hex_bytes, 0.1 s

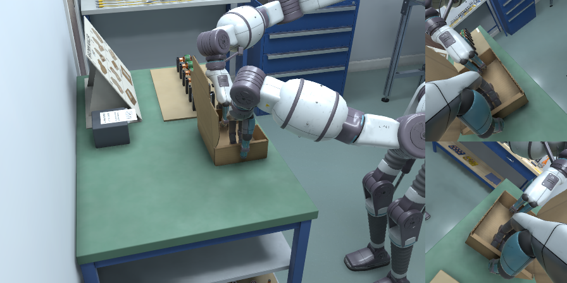R 32 738 1278, -10 98 18, 29 20 -94, 25, tips 21 35 153, 34 81 155, 9 80 155. L 83 734 1079, 1 98 -21, 26 -21 -94, 26, tips 21 -34 153, 33 -80 154, 9 -81 155. Base. Camera 1656, 0 55 84, 100 0 0

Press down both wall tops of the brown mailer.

7F87C977274C7F681AC8E80080080080080080080080080080083477F8C57F07EFC7E800800800800800800800800800800800800
